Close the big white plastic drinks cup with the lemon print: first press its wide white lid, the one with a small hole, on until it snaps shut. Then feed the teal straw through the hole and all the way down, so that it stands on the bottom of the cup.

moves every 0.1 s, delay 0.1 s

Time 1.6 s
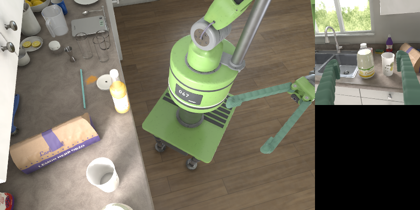C558 R563641322413521455453495588140e586553405

hold
R493501505500502499500
R483502512500506498500
R471503521500511498500
R461505528500515497500
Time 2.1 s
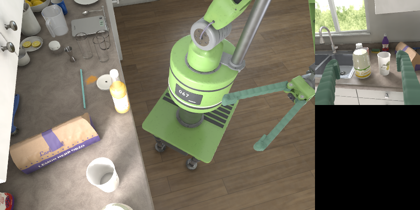C558 R558642326411523460458496591140e585553406

R456505532499516496500
R455505533499516496500
R456505533499517496500
R457505533499517496500
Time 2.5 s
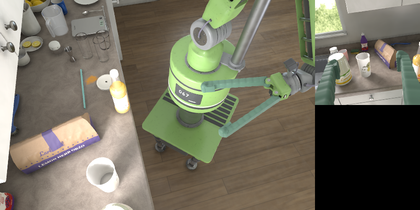C558 R538644339406528481480499598140e578550407

R457505533499516496500
R456505534499516496500
R457506533499516497500
R457507532499515497500
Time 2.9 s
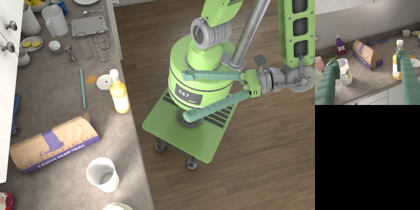C558 R519646354406534504505502600140e569548409

R457507533498515496500
R457508534497515496500
R458509533497515496500
R459510533498515496500
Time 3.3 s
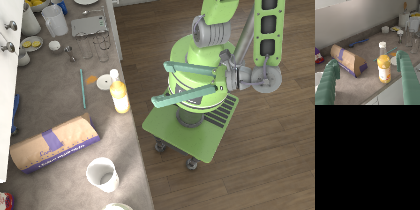C558 R500650369412540525528504596140e560546413

R459511534497515496500
R459511534497515496500
R460511534497514497500
R461512533496514497500
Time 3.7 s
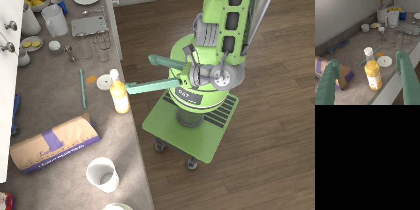C558 R482655384423547543551505586140e554546415

R461513534496515496500
R461514535496515496500
R462515535496514496500
R463516535496514496500
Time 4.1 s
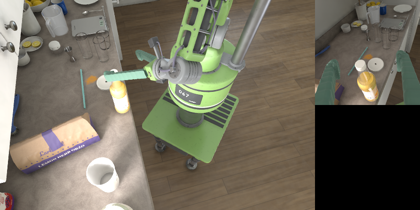C558 R465661400439555557570505571140e546546414

R463518535495514496500
R462520534495515496500
R463522533495515495500
R463524531494514495500
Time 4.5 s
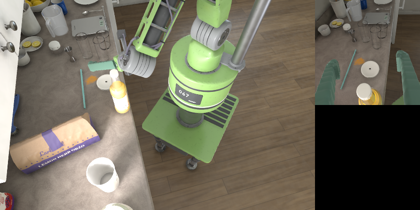C558 R448669415458564565585503552140e534549412

R465528529494514496500
R467533527494514497500
R470539523494515498500
R475544518494515499500
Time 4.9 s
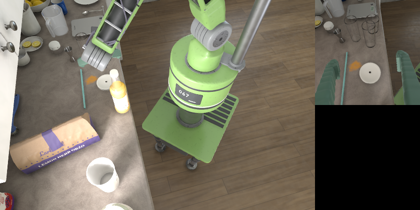C558 R434682428479573566595500530140e515555410

R483549512496515499500
R492552505497515500500
R499552501499512501500
R504549501500509501500
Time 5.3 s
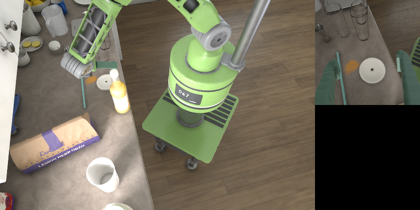C558 R428704432497576564600499506140e493569407

R505538502500506501500
R502524502500503501500
R501512502
hold
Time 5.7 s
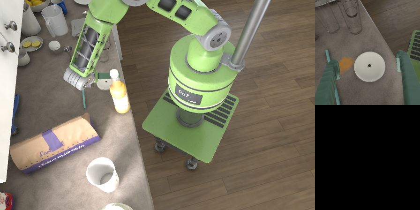C558 R429719433502576565600500498140e483580403

hold
R500501500499500500484
R501509503
R501518507
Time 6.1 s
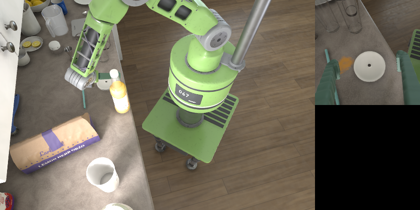C558 R430720434501576565600500498140e483580403

R500527511
R500532512500499500500
R500530511
R500523508
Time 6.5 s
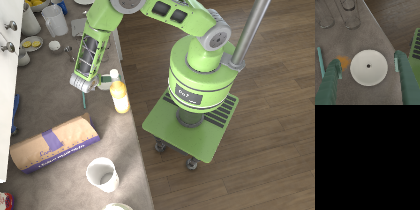C558 R430732438502576565600499498127e477586404

R500515505
R500510504
hold
hold
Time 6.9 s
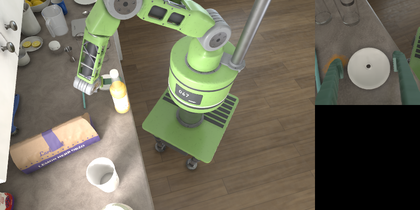C558 R430738440501576565600500498124e473591404

hold
R500502501500500500490
R500502501500500500490
R500502501500500500490
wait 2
R501502501500500500490
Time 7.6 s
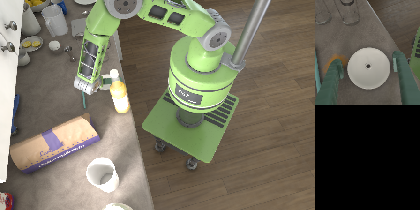C558 R430738440501576565600500499122e474591404

R500502501500500500482
hold
hold
R501503501
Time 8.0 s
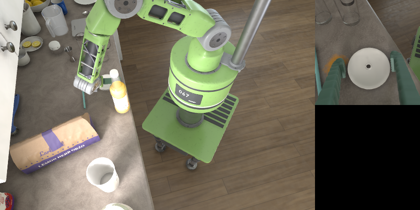C558 R430737440501576564600500499113e474590404

hold
hold
R500503501500500500493
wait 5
R500503501500500500504
hold
hold
R500493501
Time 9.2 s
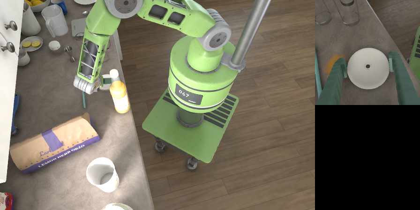C558 R430737440501577564600500499105e474590404

R499481500
R495466495500498500500
R491457490500496499500
R486455483501493499500
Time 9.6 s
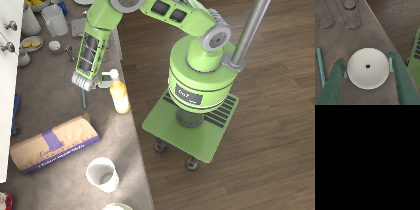C558 R429729440500577564600500500105e478585405

R482457477501490499500
R481461470500487500500
R483464467500485500500
R485466464500484500500
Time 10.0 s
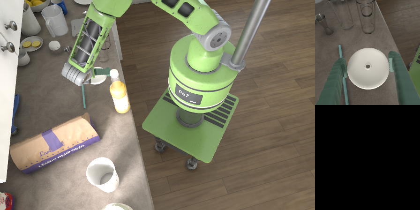C558 R422710430491577563599499515105e488575404

R488468460500483501500
R492471457500482501500
R496474455500481501500
R500478453500481500500
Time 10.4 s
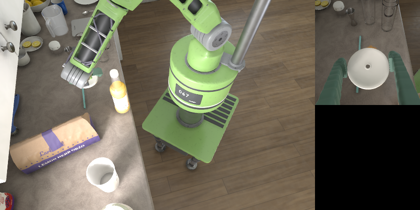C558 R417696412474577559592500540105e499567401

R504481452499481500500
R510484452499481500500
R515486453499482500500
R518488453500482500500
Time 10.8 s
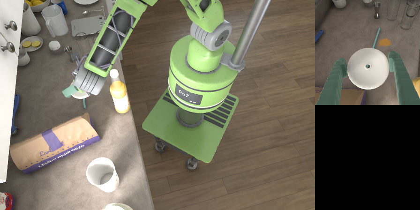C558 R419687391457576549576501565105e510561398

R521491453500482500500
R525494454499483499500
R527495455499484499500
R528496457500484499500
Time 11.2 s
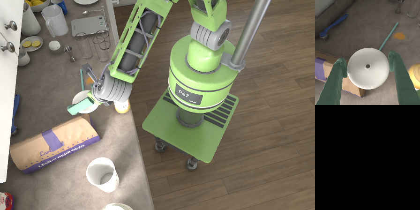C558 R428683370445576536555501583105e521557396

R530497457500484499500
R531498458499485499500
R531498459499485499500
R532499459499484500500
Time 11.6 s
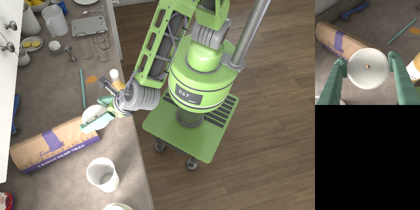C558 R441681351439576522534501594104e530555395

R533499459499485500500
R533499459499485501500
R532500458500484502500
R532500458500484503500
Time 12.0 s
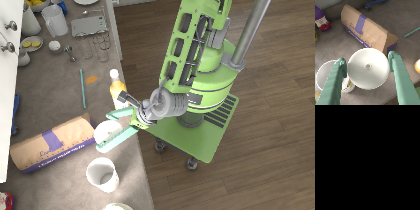C558 R454681335435575509514501599104e538554394

R530501458499485504500
R522505460499486505500
R514508464500487505500
R503509476500491503500
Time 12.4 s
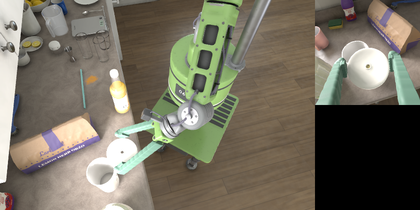C558 R469681315429570491489501599104e543555388

R495508489
R495504497
hold
hold
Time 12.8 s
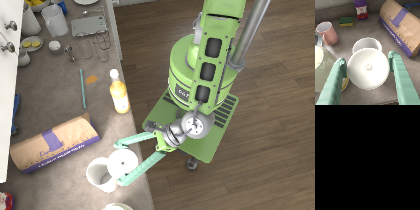C558 R469685308428568486481500598104e543558384

hold
R499501500
hold
R496501500
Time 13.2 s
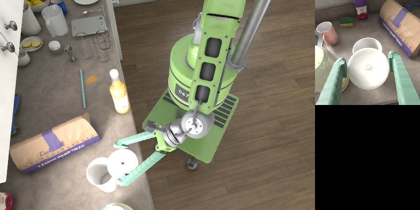C558 R469685308428568486481500598104e543558384

R488503499
R480505497
R475506495
R474507495499499501500
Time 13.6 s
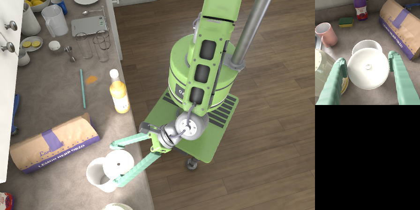C558 R464686307429569486481500598104e541559383

R475509495499499501500
R479509496
R484509497
R489507498
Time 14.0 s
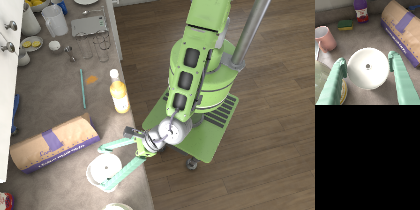C558 R454689305428568485481501598104e535563379

R492505499
R494502498
R495501498
R496501499
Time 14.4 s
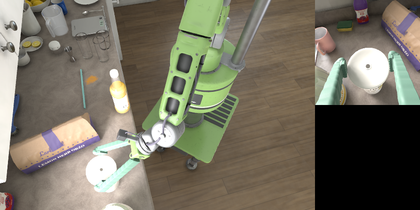C558 R449692304428568485480501598104e532564377

R497501500500500499500
R497501500501500498500
R497501500501500496500
R497503500501500495490
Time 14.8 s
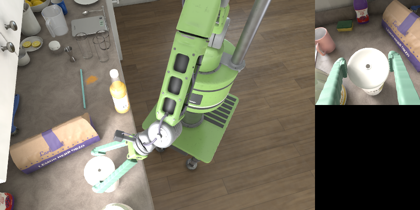C558 R447692304429569485480500598104e531565377

R498503499501500495500
R499503500501500495500
R499503500501500495500
R499504500
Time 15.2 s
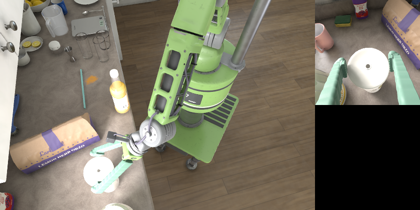C558 R446694304435574487480500598104e529565378

R500505500500500499500
R501506499
R500509500
R499511500
